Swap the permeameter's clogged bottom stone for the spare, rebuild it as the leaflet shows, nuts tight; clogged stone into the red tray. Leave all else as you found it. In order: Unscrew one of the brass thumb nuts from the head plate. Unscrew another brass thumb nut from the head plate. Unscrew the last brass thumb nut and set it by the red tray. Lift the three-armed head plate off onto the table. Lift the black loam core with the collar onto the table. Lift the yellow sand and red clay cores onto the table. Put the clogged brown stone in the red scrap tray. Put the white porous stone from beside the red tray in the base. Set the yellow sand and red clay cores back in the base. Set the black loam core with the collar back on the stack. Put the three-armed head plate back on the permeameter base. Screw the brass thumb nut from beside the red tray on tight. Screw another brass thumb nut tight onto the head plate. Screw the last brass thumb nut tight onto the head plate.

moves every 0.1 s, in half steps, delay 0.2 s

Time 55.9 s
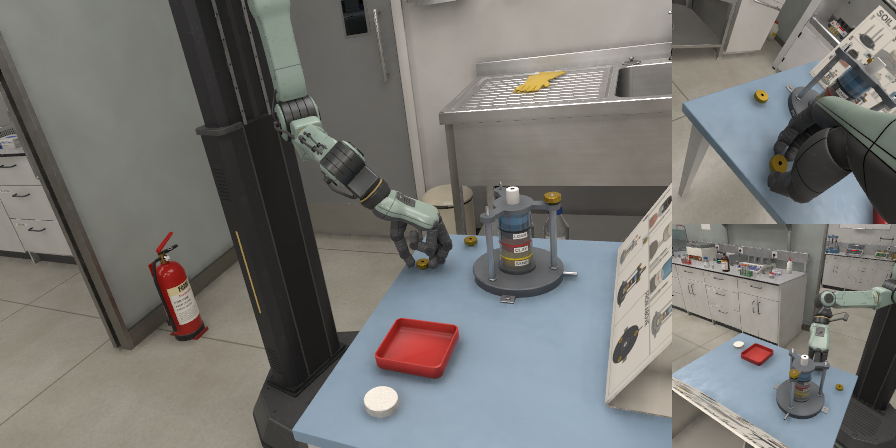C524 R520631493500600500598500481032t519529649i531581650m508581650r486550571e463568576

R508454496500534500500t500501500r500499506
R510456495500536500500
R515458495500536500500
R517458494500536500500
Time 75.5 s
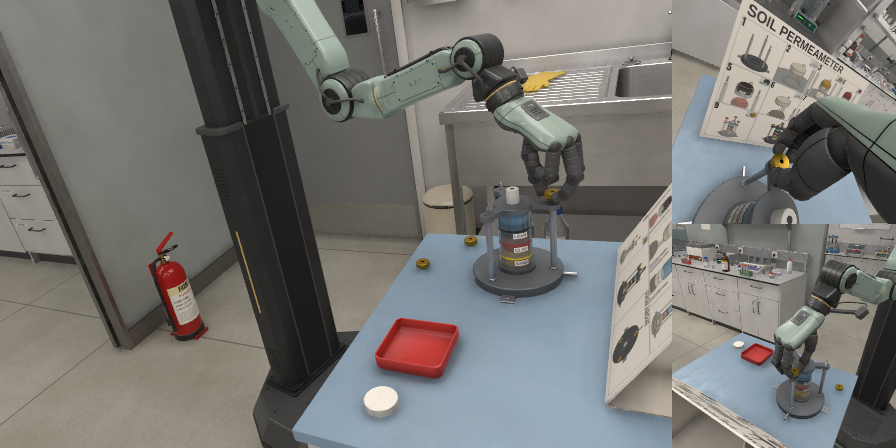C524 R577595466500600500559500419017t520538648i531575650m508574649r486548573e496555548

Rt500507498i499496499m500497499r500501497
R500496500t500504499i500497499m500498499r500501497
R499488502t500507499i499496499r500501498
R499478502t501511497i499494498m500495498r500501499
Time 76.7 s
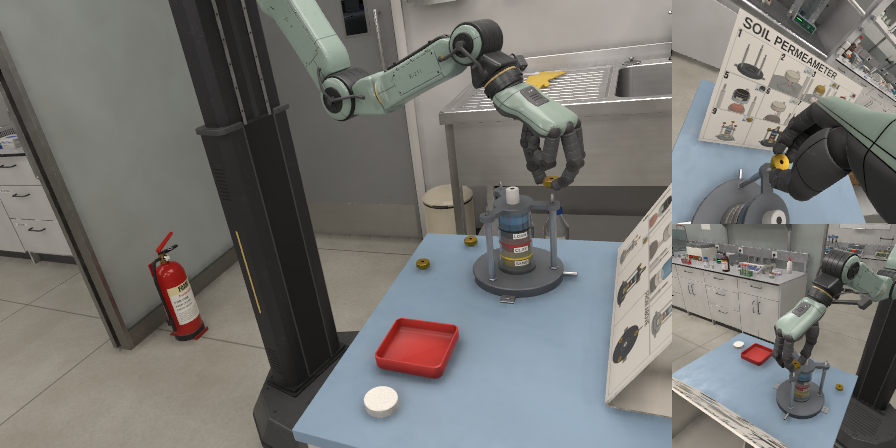C524 R576589466500600500560500420019t520537648i531575650m508574649r486551568e496554547

R426530453500484500500t501510497m500495498
R419544449500482500500t501510498
R419550447500482500500i499494499
R422560450500482500500t501511497
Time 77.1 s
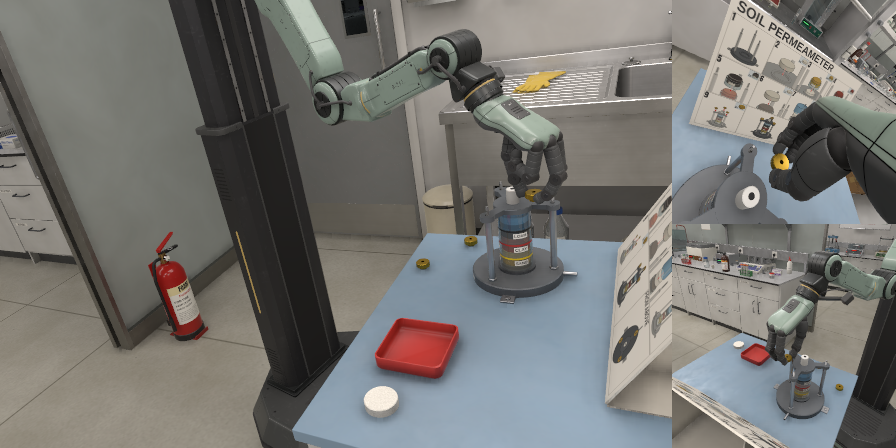C524 R563594458500600500567500426019t520536648i531575650m508574649r486551568e488556544

R426564453500482500500
R429570457500482500500t501508498i499495498m500496499
R432574458500482500500t501505499i499496499m500497500
R441578463500482500500i499497499m500498500
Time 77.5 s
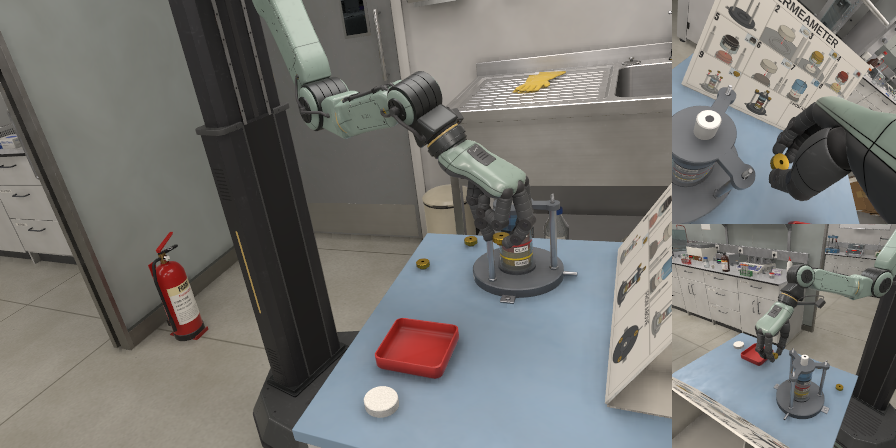C524 R546607447500600500577500436019t520536648i531575650m508574649r486551568e481555538

R453580470500482500500t501504499r500500501
R470574483498486499500t501504499i499497499r500499502
R484564492498488499500t500503499i499498499m500499499r500499503
R494550498t500502499r500499504
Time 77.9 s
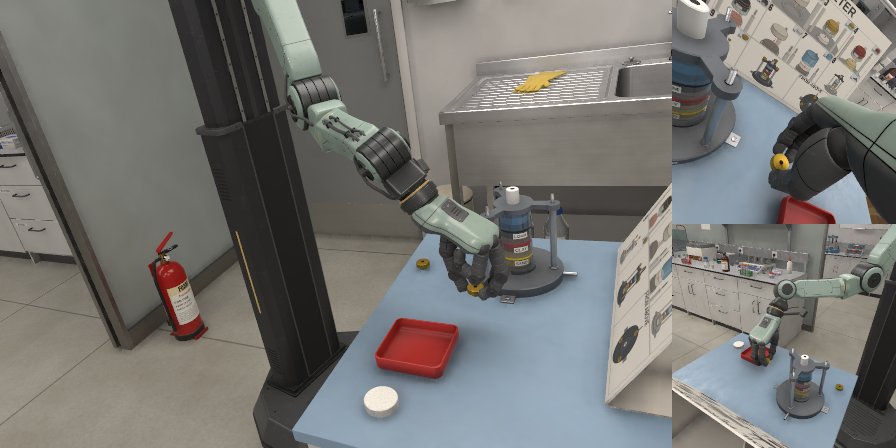C524 R534627439500600501586500449020t520535648i531575650m508574650r486551568e478551530

R499534497t500504499r500499503
R500518500t501507499i500496499m500497499
Rt501512497i500494498m499495498r500500499
Rt502518495i499491497m499492497r500501497
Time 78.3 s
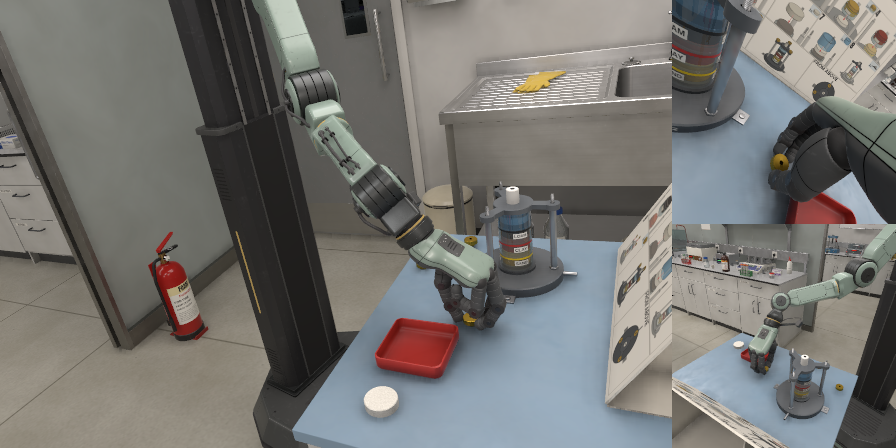C524 R533635439500600500587500451021t520535648i530575650m508574649r486550572e479548526

Rt501516496i499492498
Rt501511497i499494498m500495498
R502500501500498500500t500503500i500498500m500499500r500500501
R502500501500496500500t500499500i500501500m500501500r500499502
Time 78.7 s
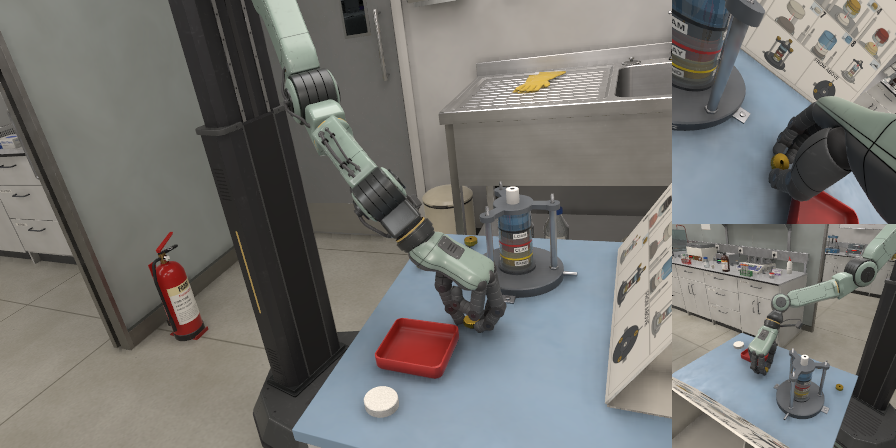C524 R533635439500600500587500451018t520536648i531574650m508574649r486551570e479548526

R500502500500498500500t500499500m500501500
R499502502500502500500t500499500i500501500m500501500
Ri500501500m500502500
R500498500500498500500t500497500i500503500m500504500
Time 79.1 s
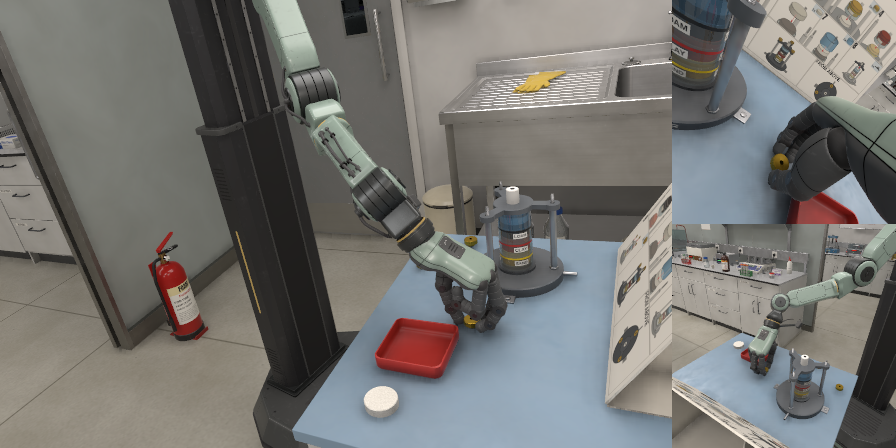C524 R533635439500600500588500452022t520535648i531576650m508575650r486550571e479548526

R500480500500498500500t500493500i500508500m500509500r500500503
R500456500500502500500t500493500i500507500m500507500r500499505
R502438505500508500500t500497500r500499506
R507428509500514500500t500501500i499500500m501500500r500499506
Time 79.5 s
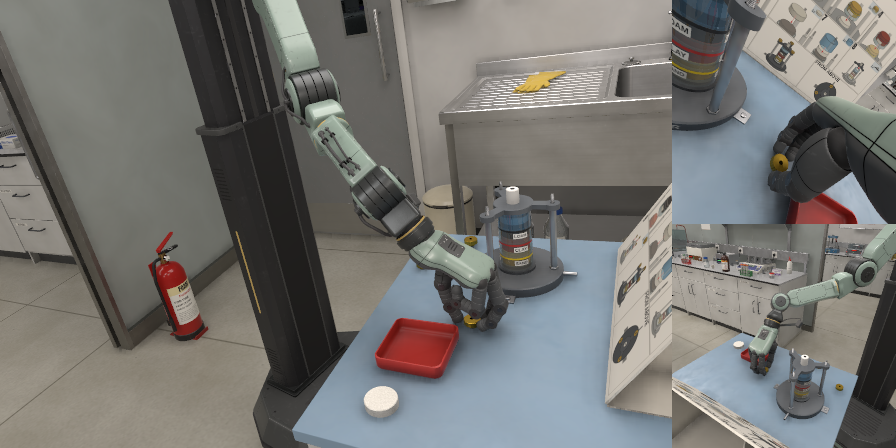C524 R533632439500600500588500452032t520530648i531581650m508581650r486550573e478550528

R513422516500518500500t500504500m500499500
R521418523502518501500t501511498i499495499m500496499r500500499
R528416534502518501500t500501500i500499500m500499500r500500501
R537416544502522501500t500508498i500496499m500496499r500500499
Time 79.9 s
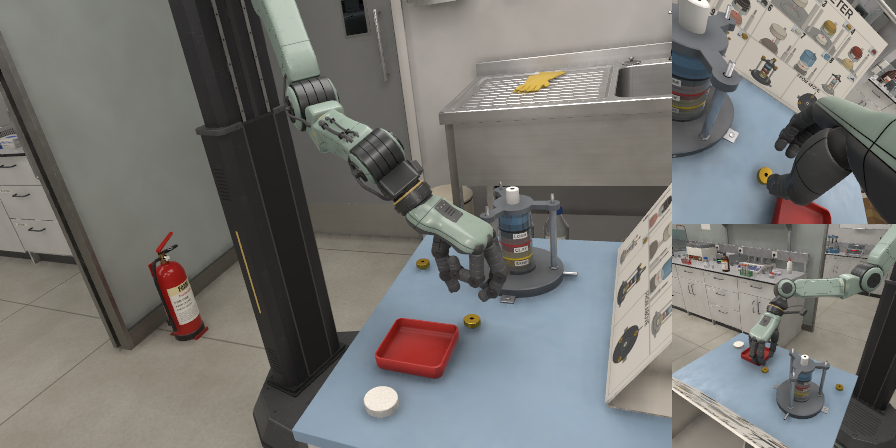C524 R535615441500600500582500443033t520530648i530582650m508583650r486548580e478555536

R545422553502522501500t499495501i501501501m500501501r500500502
R551430559500522500500
R557440566500522500500i500502501r500500501
R561448572502520501500
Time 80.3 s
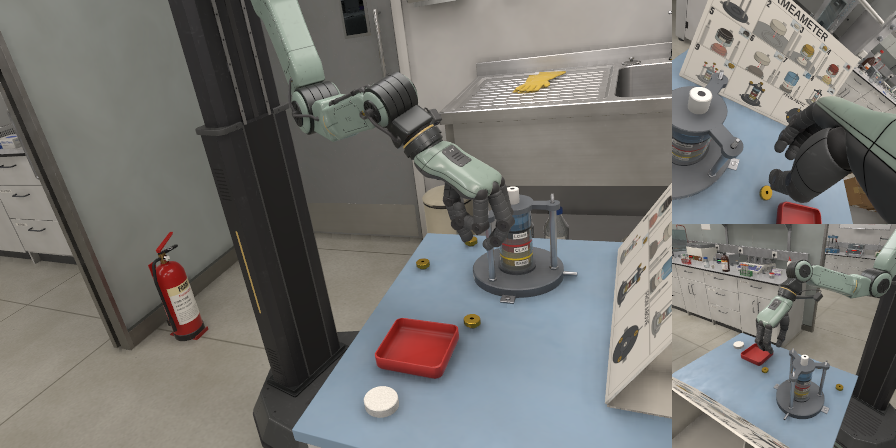C524 R543598451500600500572500431027t520535648i531580650m508581649r486548579e481559545

R560460573502520501500
R561478572502520501500
R553502560502516501500
R533528538502512501500
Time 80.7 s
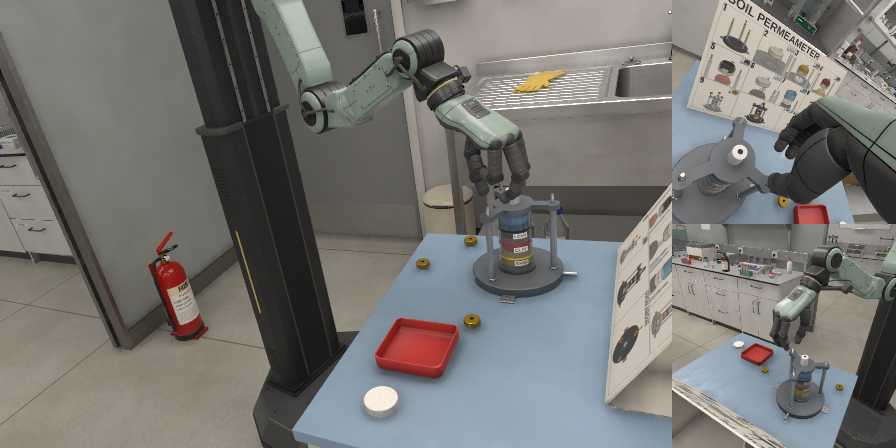C524 R556587467500600499560499420032t519531648i531581650m508582650r486548580e485560553

R515542518
R505538504500502500500
R500528500
hold
